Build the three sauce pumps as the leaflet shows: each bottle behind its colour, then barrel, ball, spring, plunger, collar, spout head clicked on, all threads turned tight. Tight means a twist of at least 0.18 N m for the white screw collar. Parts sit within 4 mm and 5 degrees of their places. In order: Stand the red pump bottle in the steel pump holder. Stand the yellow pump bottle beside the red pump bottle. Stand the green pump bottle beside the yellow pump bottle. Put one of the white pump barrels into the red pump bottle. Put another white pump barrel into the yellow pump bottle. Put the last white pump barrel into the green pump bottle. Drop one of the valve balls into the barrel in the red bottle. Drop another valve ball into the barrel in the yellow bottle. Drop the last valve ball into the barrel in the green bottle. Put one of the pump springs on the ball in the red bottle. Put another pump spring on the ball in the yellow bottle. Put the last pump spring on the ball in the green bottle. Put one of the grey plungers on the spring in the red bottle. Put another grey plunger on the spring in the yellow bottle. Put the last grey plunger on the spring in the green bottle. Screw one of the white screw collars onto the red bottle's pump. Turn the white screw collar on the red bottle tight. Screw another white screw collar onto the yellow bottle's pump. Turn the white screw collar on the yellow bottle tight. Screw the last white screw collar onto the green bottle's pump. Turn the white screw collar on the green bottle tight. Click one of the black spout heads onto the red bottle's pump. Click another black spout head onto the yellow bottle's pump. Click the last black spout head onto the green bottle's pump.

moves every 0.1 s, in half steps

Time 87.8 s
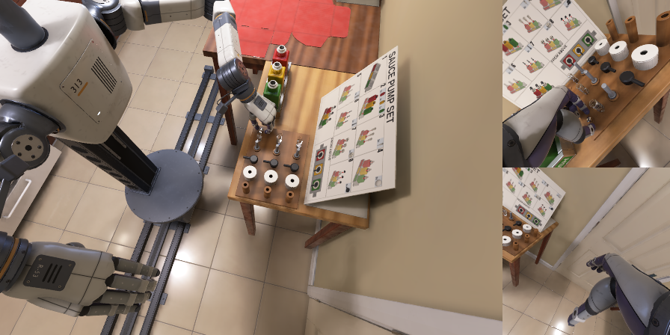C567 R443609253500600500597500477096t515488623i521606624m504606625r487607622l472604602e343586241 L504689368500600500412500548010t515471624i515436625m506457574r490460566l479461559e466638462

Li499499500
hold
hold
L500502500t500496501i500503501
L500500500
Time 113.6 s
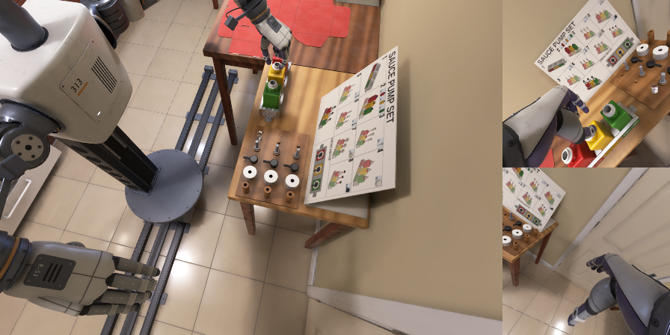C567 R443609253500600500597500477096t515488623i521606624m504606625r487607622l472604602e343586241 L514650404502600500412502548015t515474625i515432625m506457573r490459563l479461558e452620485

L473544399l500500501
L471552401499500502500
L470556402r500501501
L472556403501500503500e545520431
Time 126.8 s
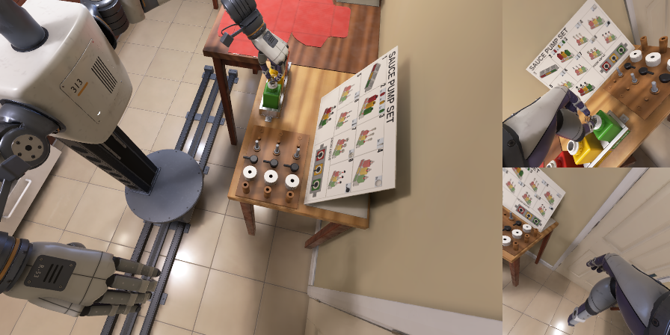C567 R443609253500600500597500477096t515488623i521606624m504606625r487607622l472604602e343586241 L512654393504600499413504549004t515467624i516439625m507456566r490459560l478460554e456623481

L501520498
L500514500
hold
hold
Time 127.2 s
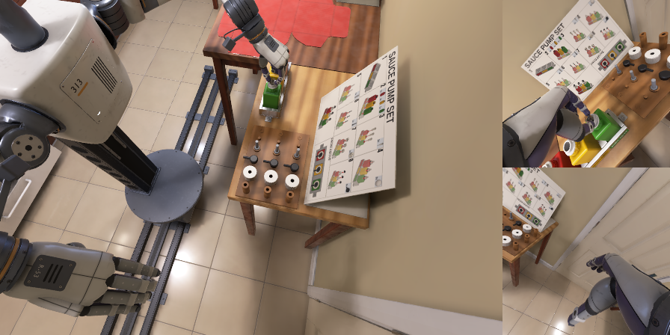C567 R443609253500600500597500477096t515488623i521606624m504606625r487607622l472604602e343586241 L512657393503600499413503549004t515467624i516439625m507456566r490459560l478460554e456623481

hold
L500498500t500498500i501502500
Lt501500500i500501500
Lt500502500i500498500
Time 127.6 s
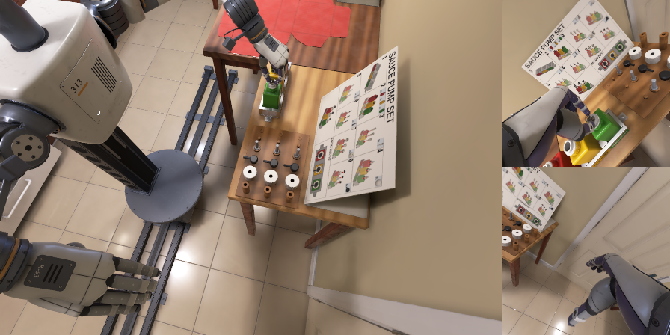C567 R443609253500600500597500477096t515488623i521606624m504606625r487607622l472604602e343586241 L512657393503600499413503548005t516467624i516439625m507456566r490459560l478460554e456622481

L500496500t500503500i499497500
L500484500i500497500
L503474492t500503500m500500501r500500501l500500501
L513486465i500499500m500500502r500500502l500501502
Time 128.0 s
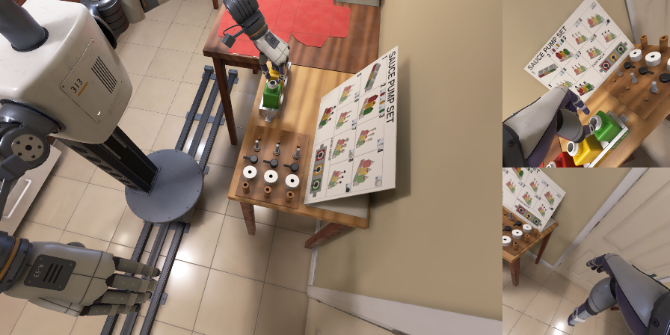C567 R443609253500600500597500477096t515488623i521606624m504606625r487607622l472604602e343586241 L513654393503600499413503548009t515470624i516436625m507456567r490459560l478460554e456622480

L525508435t500502500i500499500m500499504l501502503
L536528411501500503500i500499500m499499504r500500502
L540536397t500501500m499499504r500500502l501501502
L541538393i500499500r500500502l500500502
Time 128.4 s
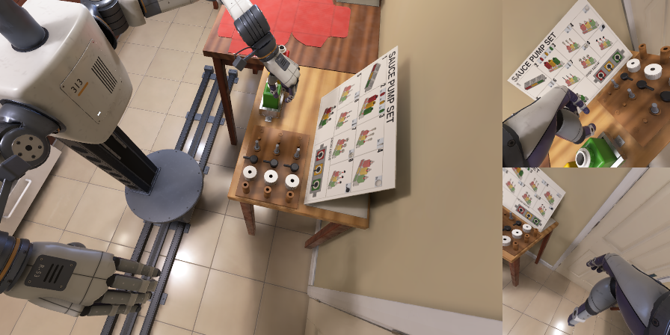C567 R443609253500600500597500477096t515488623i521606624m504606625r487607622l472604602e343586241 L520659374501600499413501549012t515472624i516434625m506456571r490459563l479462557e466624466

L541536393500498500500i499499500m500500502r500500502e546512396
L542536394r500500502e539506396
L542536394500498500500m500500501r500500502l500499501
L539540399m500500501
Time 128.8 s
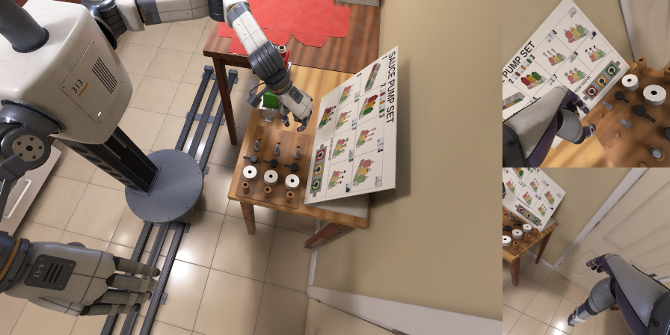C567 R443609253500600500597500477096t515488623i521606624m504606625r487607622l472604602e343587241 L528666353500600500412500548013t515472624i515433625m506456573r490459565l479461559e474626444

L534540410500500500500
L524542441m500501501
L512538470
L505524492
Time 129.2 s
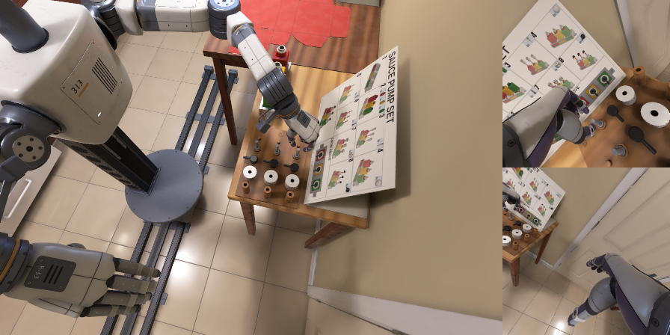C567 R443609253500600500597500477096t515488623i521606624m504606625r487607622l472604602e343587241 L532674342500600500412500548012t515472624i515433625m506457574r490459566l479461559e476629430

Lm500500501
hold
L500498500500500500500
hold
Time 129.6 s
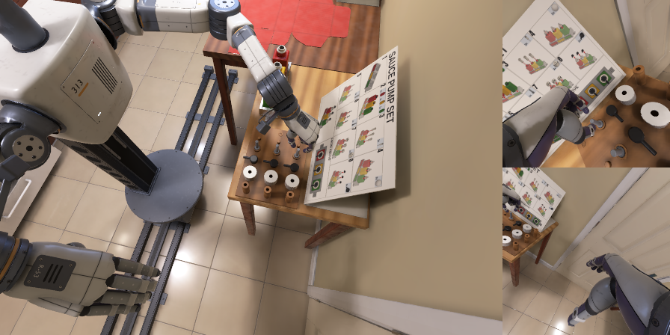C567 R443609253500600500597500477096t515488623i521606624m504606625r487607622l472604602e343587241 L532675342500600500412500548012t515472624i515433625m506457574r490459566l479461559e476630429

hold
hold
L499508502t500498500i500503500
L501518503t500497499m500500499
L501524503t500498500m500499500e498506499
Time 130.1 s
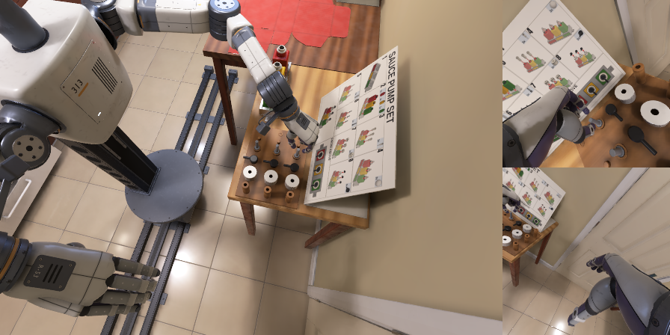C567 R443609253500600500597500477096t515488623i521606624m504606625r487607622l472604602e343587241 L532677342500600500412500548009t515470624i515435625m506457574r490459566l479461559e476631430

L502520501t500497499i500503499m500500499e498502499
L498514499t500500501i500501500m500500501
Lt500499500i501503500m500500499
Lt500498499i501504499m500500497r500500497l500500498
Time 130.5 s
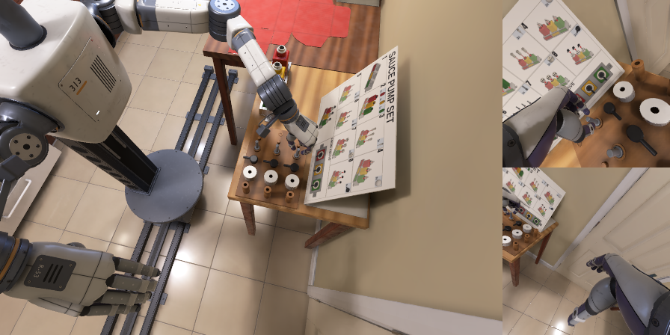C567 R443609253500600500597500477096t515488623i521606624m504606625r487607622l472604602e342586240 L532679342500600500412500548007t515469624i516438625m506456574r490459566l479461559e476631430

Lt500501500i500499500m500500501r500500501l500500501
Lm500500501l500500501
Lt500499501i500501501
Lt500497501i500502501
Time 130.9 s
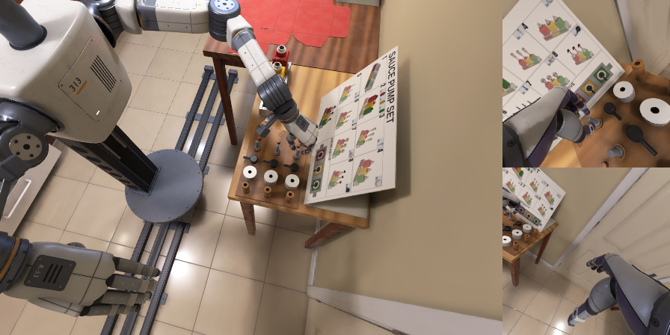C567 R443609253500600500597500477096t515488623i521606624m504606625r487607622l472604602e343586240 L532679342500600500412500548007t515469624i516438625m507456574r490459566l478461560e476631430

L500502500t500496500i500504500
Lt500495500i500504500
Lt500497499i500504499r500500499l501500499
Lt500495498i501506498m500500497r500500497l501500497
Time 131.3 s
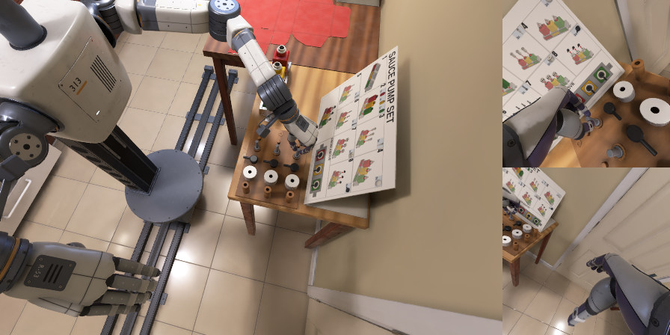C567 R443609253500600500597500477096t515488623i521606624m504606625r487607622l472604602e343586240 L532679342500600500412500548000t515465624i516442625m507456574r490459566l479461559e476632430

Lt500499500i500502500m499500500r499500500l501500500
Lt500497499i500503499m500500499r500500499l500500499
Lm500500498r500500498l500500499
Lt500496499m500500497l500500498
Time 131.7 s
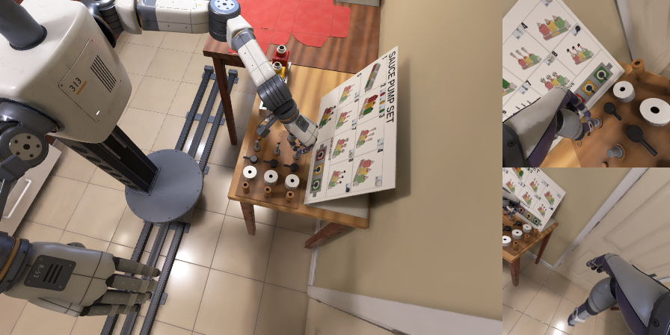C567 R443609253500600500597500477096t515488623i521606624m504606625r487607622l472604602e343586240 L532679342500600500412500548000t515465624i516443625m506456572r490459564l479461558e476632430

L500492500m500500497r500500497l500500498
L500476500m500500497l500499498
L500456504t501496499r500499498
L499436513
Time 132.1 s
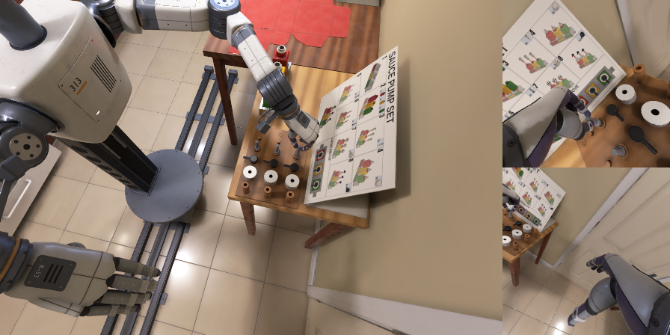C567 R443609253500600500597500477096t515488623i521606624m504606625r487607622l472604602e343586240 L532673343500600500412500548000t515464624i516443625m506456569r490459561l479460555e476630430

L495434537i501504499l500500499
L493444569m500500499
L490460596r499500499e486478591
L491466606t500495499m500500499
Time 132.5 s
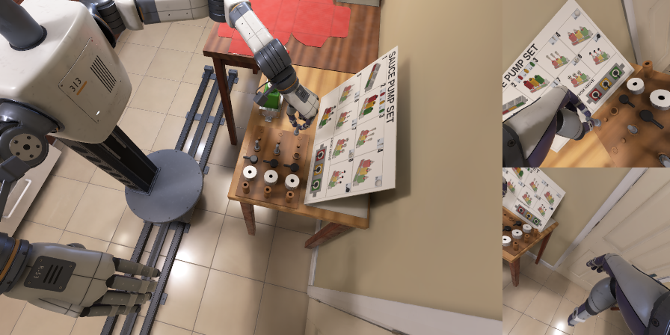C567 R443609253500600500597500477096t515488623i521606624m504606625r487607622l472604602e342586240 L531663357500600500412501548000t515464624i516443625m506456568r490459560l478460555e475625442

L488468607i500504499m500500499r500500499l500500499
L486466606
L486466606t501495499i500505499m500500499r500499499
L486466606
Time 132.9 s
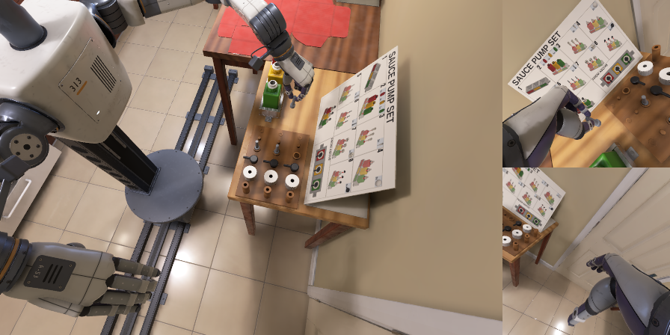C567 R443609253500600500597500477096t515488623i521606624m504606625r487607622l472604602e342586240 L528656379500600500412500548000t515464624i516443625m506456567r490458559l478460554e469623461

L487466608e457482582
L488466607
L488466607
L489466605t501497499i501504499
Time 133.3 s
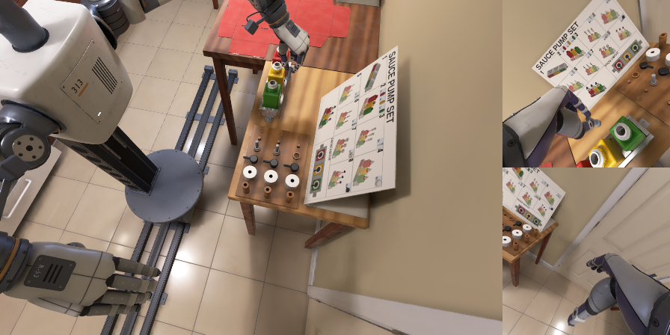C567 R443609253500600500597500477096t515488623i521606624m504606625r487607622l472604602e343587241 L526649401500600500412501548000t515464624i516443626m506456566r490458559l478460554e459620477

L488472607i501503499m500500501r500501501l501500501
L489474609t501498499m500500502e441488562
L488482607r500501502
L490490601t500496499i500504499l500500501
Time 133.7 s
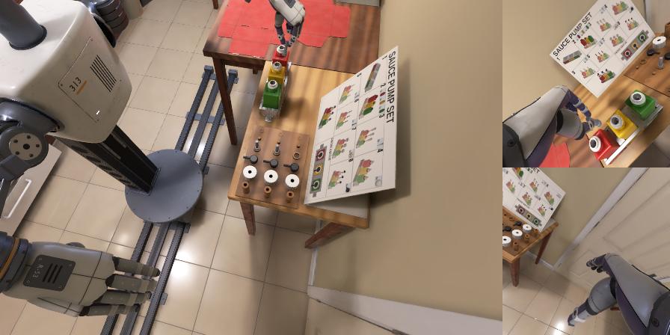C567 R443609253500600500597500477096t515488623i521606624m504606625r487607622l472604602e342586240 L523644422500600500412500548000t516464624i517443626m506456568r490459561l479460555e447618489

L490504582t500495499
L495510552t500494498i500505498m500500499r500499499l500500499
L498514525i501506498
Lt501495499
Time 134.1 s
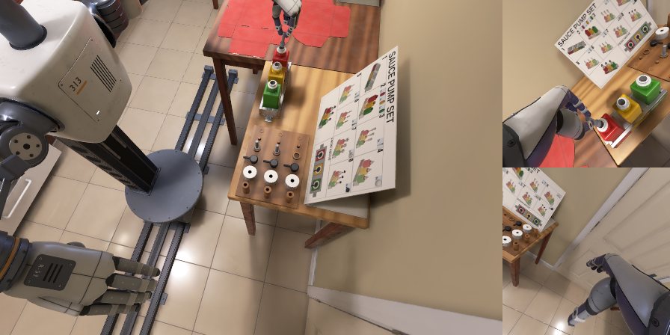C567 R443609253500600500597500477096t515488623i521606624m504606625r487607622l472604602e342586240 L522646432500600500412500548000t515464624i516443625m506456568r490458560l478460554e440619495

L499502502t501494499m500500499r500500499
hold
hold
hold
Lt501496499i500504499
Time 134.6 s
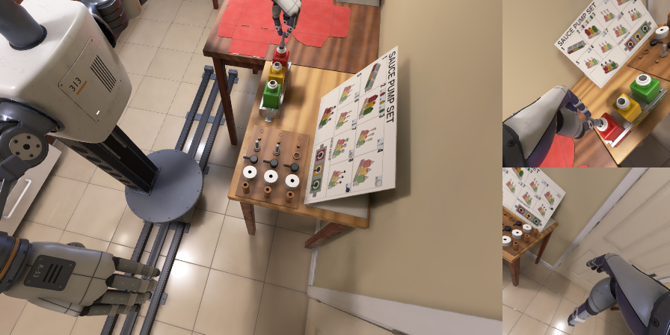C567 R443609253500600500597500477096t515488623i521606624m504606625r487607622l472604602e343586240 L522646432500600500412500548000t515464624i516443625m506456567r490458560l478460554e440619495

Li500503499m500500501r500500501
Lt501497499l501500501
Lt501498499i501503499m500501502r500501502l501500502
Li500502499m500501502r500501502
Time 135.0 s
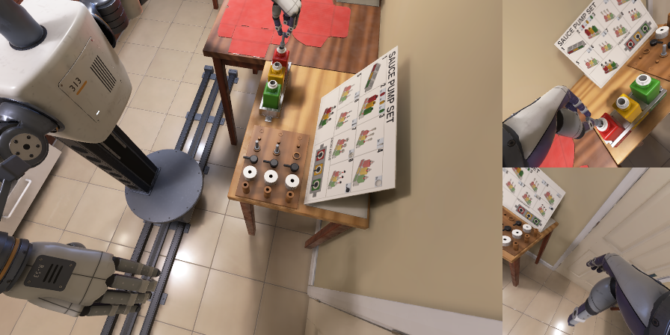C567 R443609253500600500597500477096t515488623i521606624m504606625r487607622l472604602e343586240 L522646432500600500412500548000t516464624i516443626m507456568r490458560l479460554e440619495

L500502500t500497499i500503499m500500502l500500502
L497508501498498496500t500494499i500505499l500500501
L493514500495500492500m500500499r500499499l500500499
L493520500i501506498m500500498r500499498
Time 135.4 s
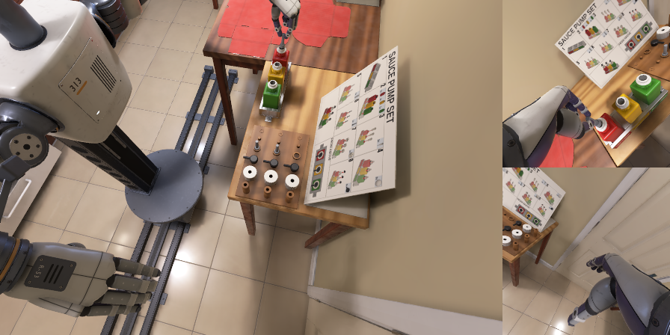C567 R443609253500600500597500477096t515488623i521606624m504606625r487607622l472604602e343586240 L522648432502600498412503547000t515464624i516443626m507456570r490459562l479460556e438619496

L497524501l500499498
L500522500t501496499i501504499
L501518498t501497499i500503500l501500500
L500510500i500502500m500500501r500501501l501501501
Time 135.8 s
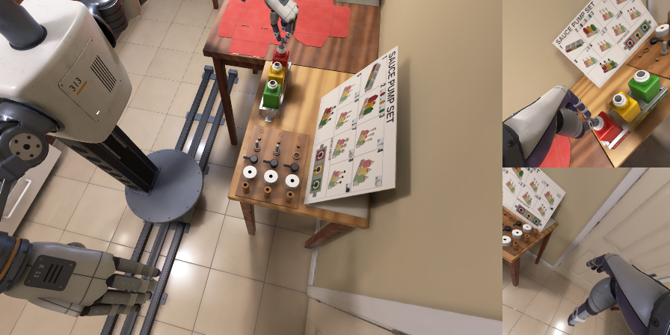C567 R443609253500600500597500477096t515488623i521606624m504606625r487607622l472604602e343586240 L521652432503600498412504548000t516464625i516443626m507456568r490458560l479459554e437620497

Lt500498499m500500502r500501502l500501502
Lm500500503r500501502
Lr500500502l500500502
Lt500498500i500502499m500500502r500500502
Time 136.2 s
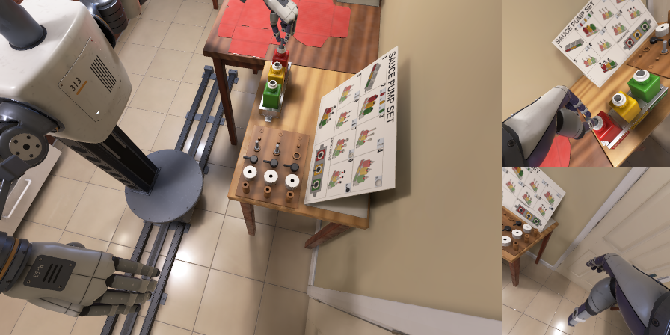C567 R443609253500600500597500477096t515488623i521606624m504606625r487607622l472604602e343586240 L521652432503600498412504548000t516464624i516443626m507456570r490460562l478460556e437620497

hold
Ll500500501
Lt500498499m500500501
Lr500500501
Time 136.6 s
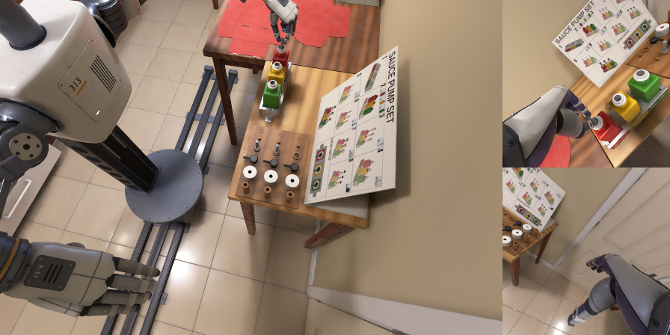C567 R443609253500600500597500477096t515488623i521606624m504606625r487607622l472604602e343586240 L521652432503600498412504548000t516464625i516443626m507456572r490459564l478460558e437620497

hold
Lt500499500
Lt500498500
Lt500499500i500501500
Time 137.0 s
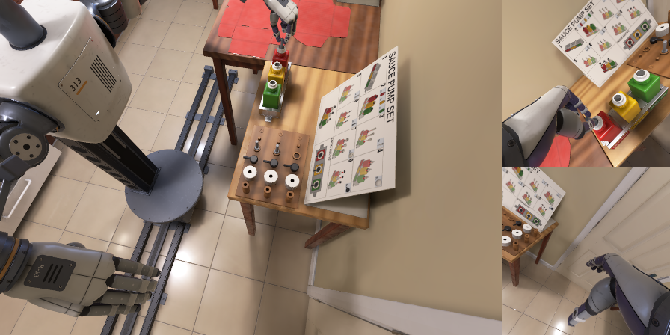C567 R443609253500600500597500477096t515488623i521606624m504606625r487607622l472604602e343586240 L521652432503600498412504548000t515465625i516443626m507456572r490460565l478460558e437620497

L500498500t500500499i500499500
Lt500503500i500497500
Lt500505500i499495500
L500488500t500506500i499493500
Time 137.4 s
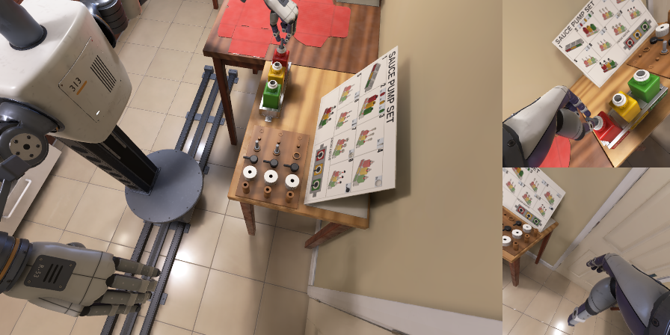C567 R443609253500600500597500477096t515488623i521606624m504606625r487607622l472604602e343586240 L521652432503600498412504548003t515467624i516440626m507456573r490460565l478460558e437620497

L501474498t500504500i499495500m500500501r500500501l500500501
L501462491i500498500
L499458480m500500501
L497468453
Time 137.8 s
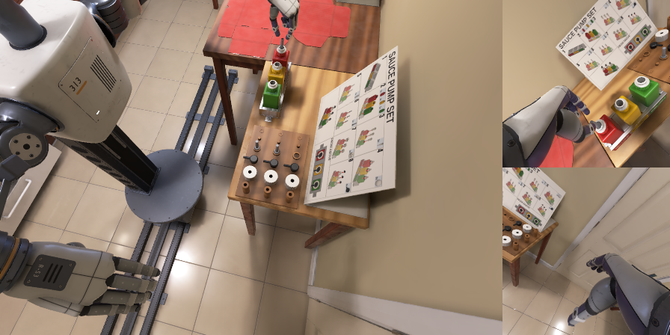C567 R443609253500600500597500477096t515488623i521606624m504606625r487607622l472604602e343586240 L521645430503600498412504548009t515471624i515436626m507456573r490460565l478460559e439619496

L497486424
L495502401502500501500e554496461
L493512393e556496453
L494520391e557498449
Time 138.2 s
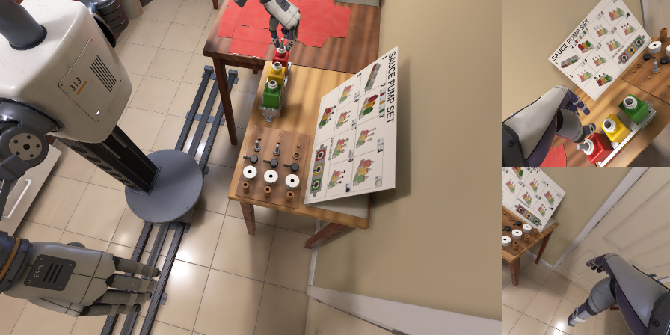C567 R443609253500600500597500477096t515488623i521606624m504606625r487607622l472604602e343586240 L520644413503600498412503548009t515471624i515436626m507456574r490459565l478460559e448619488

L494530391499500502500
L494536396l501501501
L494542399501500503500
L494544396
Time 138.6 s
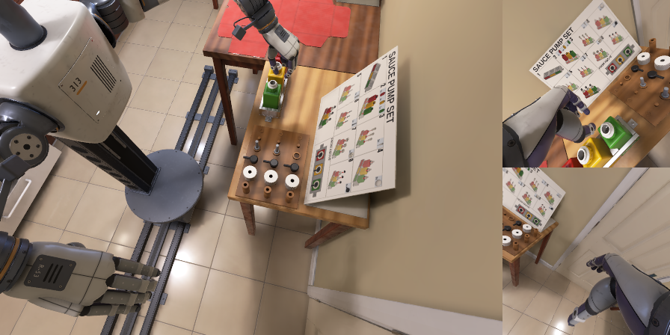C567 R443609253500600500597500477096t515488623i521606624m504606625r487607622l472604602e343586240 L519651391502600498412502548010t515471624i515436626m507456574r490460566l479461560e459621476

L494544396
L494542396500500500500
L492542397e542512417
L494542396e537510417
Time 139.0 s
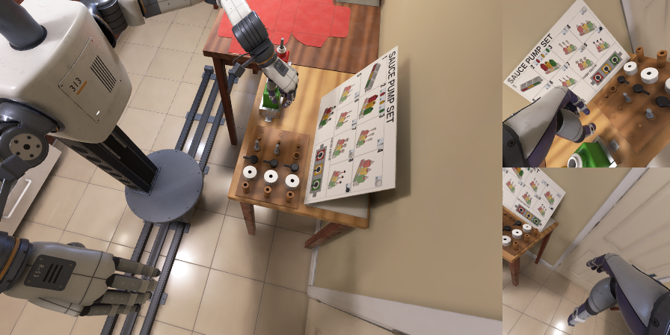C567 R443609253500600500597500477096t515488623i521606624m504606625r487607622l472604602e343586240 L517660370501600499412501547009t515471624i515436626m507456574r490460566l479461560e469624461

L494542399500500500500
L495544401502500501500
L495544409
L495544435
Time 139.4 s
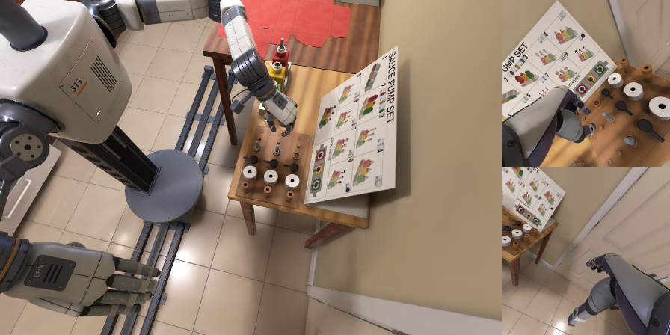C567 R443609253500600500597500477096t515488623i521606624m504606625r487607622l472604602e343586240 L516669350500600500412500547009t515471624i515436626m507456574r490460566l479461560e474628443

L496540466499500502500
L499526490
hold
hold
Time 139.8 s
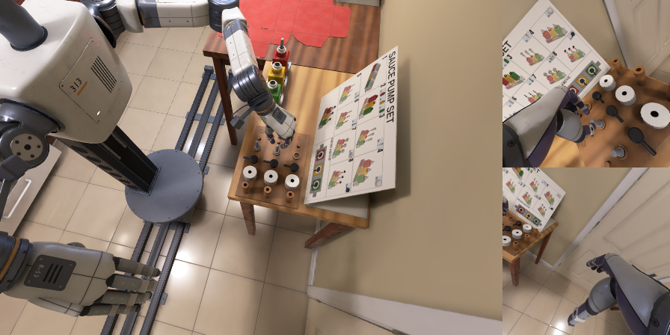C567 R443609253500600500597500477096t515488623i521606624m504606625r487607622l472604602e343586240 L516674346499600500412499547009t515471624i515436626m507456574r490460566l479461560e475631439

L500500500
hold
hold
hold
L501508503
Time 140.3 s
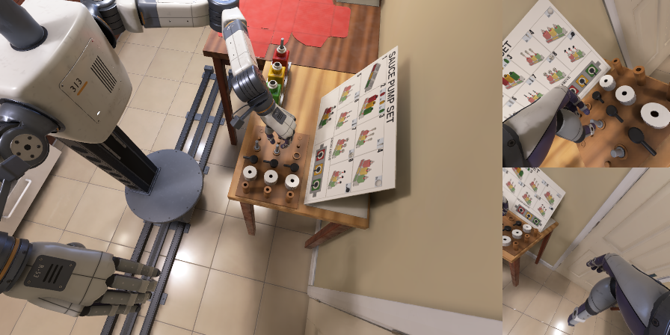C567 R443609253500600500597500477096t515488623i521606624m504606625r487607622l472604602e343586240 L516675346499600500412499547009t515471624i515436626m507456574r490460566l479461560e475631439

L499518502501500498500
L499524502
L500522500
hold
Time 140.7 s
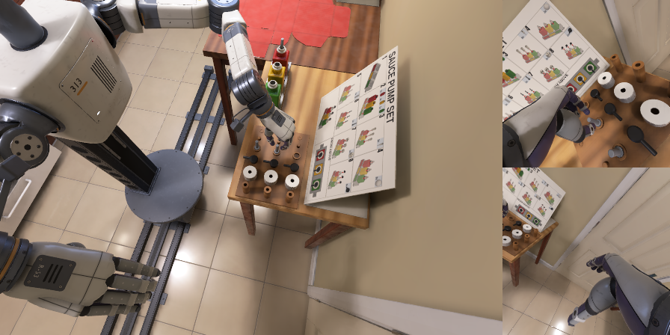C567 R443609253500600500597500477096t515488623i521606624m504606625r487607622l472604602e343586240 L516678346500600500412500547009t515471624i515436626m507456574r490460566l479461560e474633439

L500506500
hold
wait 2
Lt500495500i501507500
L500502500
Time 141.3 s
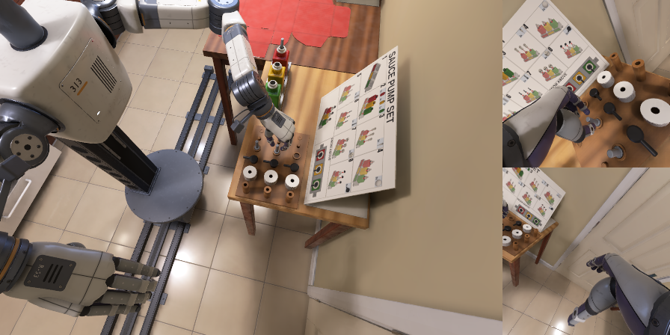C567 R443609253500600500597500477096t515488623i521606624m504606625r487607622l472604602e343586240 L516679346500600500412500547009t515471624i515436626m507456574r490460566l479461560e474633439

Lt500495500
Lt500499500i500503499
Lt500495499i501506498m500500499r500500499l500499499
Lt500494498i501507498m500500497r500500497l500500497
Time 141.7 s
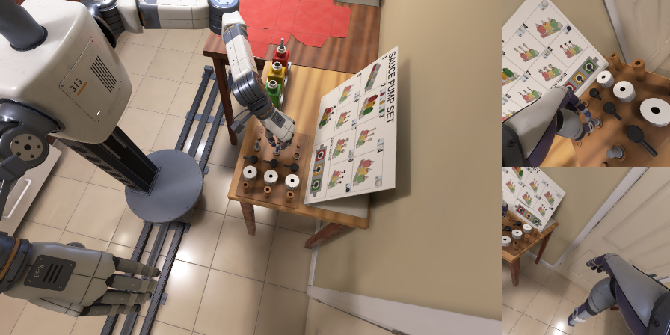C567 R443609253500600500597500477096t515488623i521606624m504606625r487607622l472604602e343586240 L516680346500600500412500547001t515466625i516444625m507456574r490460566l479461560e474633439

Lt500496499i501505499
Li500504499m500500497r500500497l500500497
Lm500500497r500499498
L500496500
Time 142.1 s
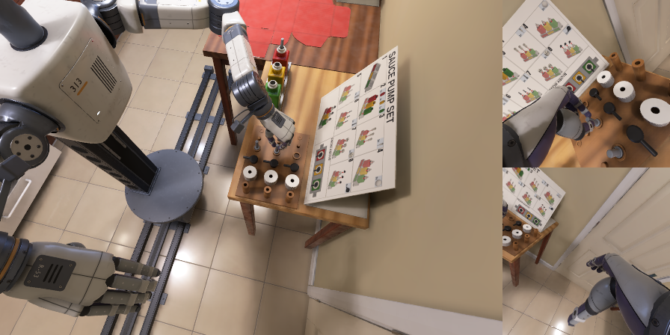C567 R443609253500600500597500477096t515488623i521606624m504606625r487607622l472604602e343586240 L516680346500600500412500547000t515466624i516445625m507456570r490459562l479461556e474633439

L500482500t501496499r500499499l500499499e502484501
L501464503
L500440512
L500424526
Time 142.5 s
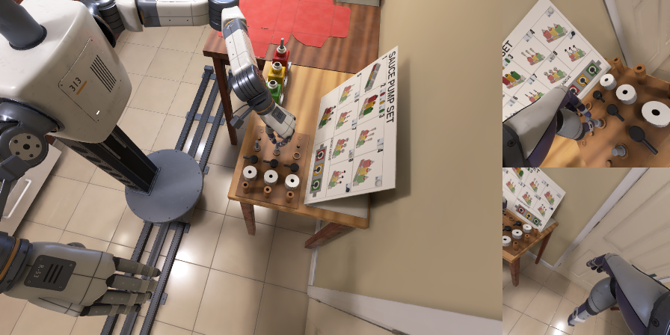C567 R443609253500600500597500477096t515488623i521606624m504606625r487607622l472604602e342586240 L516673347500600500412500547000t515466624i516445625m507456568r490459561l478460555e475630440

L502422556
L502432585
L503438602i500503499e476470585
L503440602e471468586
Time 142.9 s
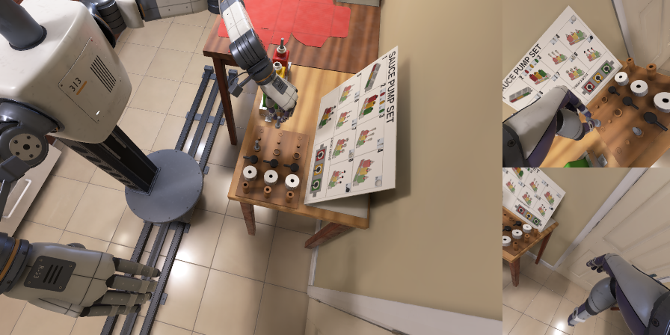C567 R443609253500600500597500477096t515488623i521606624m504606625r487607622l472604602e343586240 L516660359500600500412500547000t515466624i516445625m507456568r490459561l478460555e472623453

L502440599e467472581
L501442598e464476577
L503446602
L503454606
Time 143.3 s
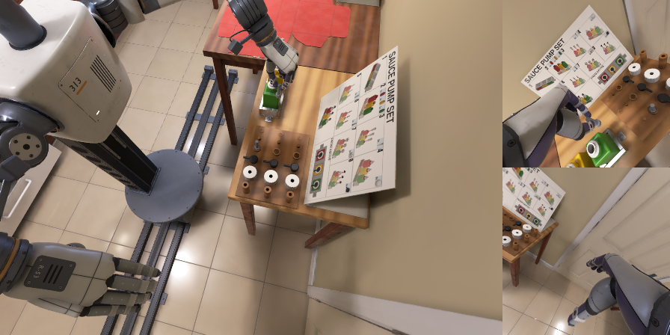C567 R443609253500600500597500477096t515488623i521606624m504606625r487607622l472604602e342586240 L517647382500600500412500547000t515466624i516444626m507456568r490459561l478460555e464618469

L504468612
L503480614
L501494608
L502506592
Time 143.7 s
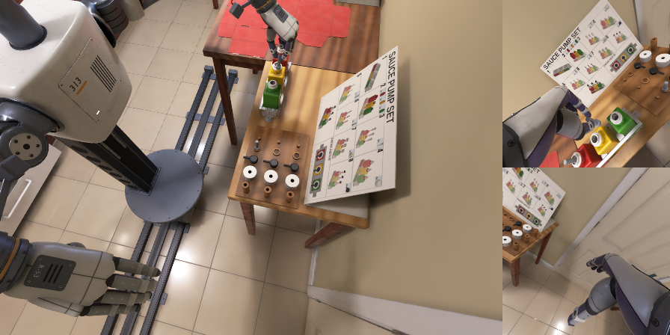C567 R443609253500600500597500477096t515488623i521606624m504606625r487607622l472604602e342586240 L517642402500600500412500547000t515466624i516444626m507456568r490459561l478460555e453618484

L501520560
L502528530
L502522508
hold
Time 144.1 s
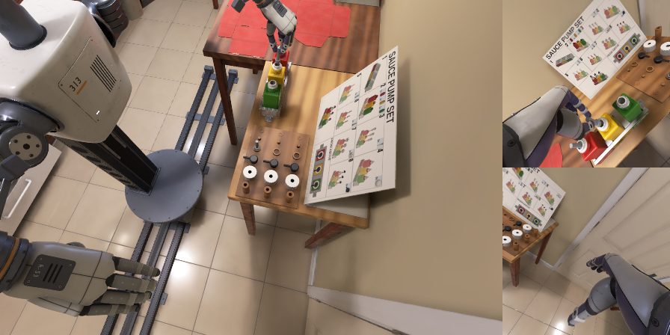C567 R443609253500600500597500477096t515488623i521606624m504606625r487607622l472604602e342586240 L518646413500600500412500548000t515466624i516444626m507456568r490459561l478460555e448620489

hold
hold
hold
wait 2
L498508499498500499500
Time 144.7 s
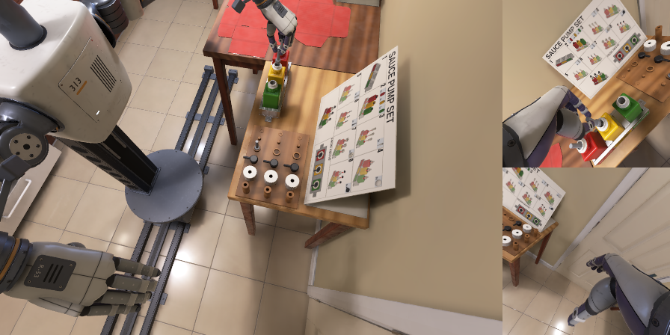C567 R443609253500600500597500477096t515488623i521606624m504606625r487607622l472604602e342586240 L518646413500600500412500547000t515466624i516444626m507456568r490459561l478460555e448620489

L497516498498500496500
L496522500e488502511
L497524501e494498506
L500520500
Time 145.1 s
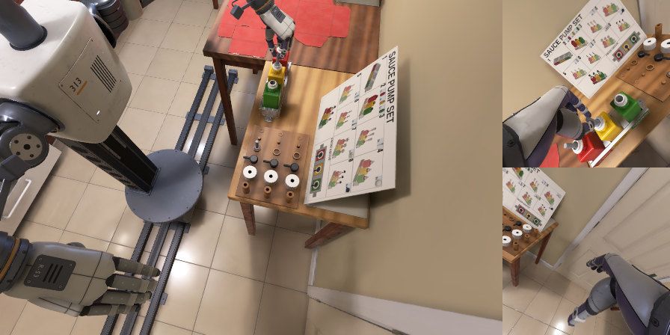C567 R443609253500600500597500477096t515488623i521606624m504606625r487607622l472604602e343586240 L517651413501600499412502547000t515466624i516444626m507456568r490459561l478460555e447620490

L500518500
hold
L500504500
hold
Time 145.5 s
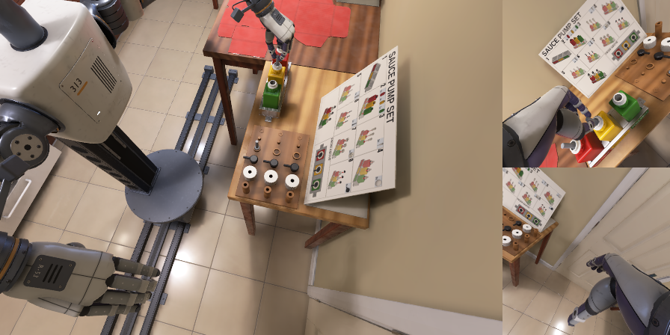C567 R443609253500600500597500477096t515488623i521606624m504606625r487607622l472604602e343586240 L517652413502600499412502547000t515466624i516444625m507456568r490459561l478460555e446621490

hold
hold
Lt500498499i500502499
L500500500t500501500i500500501
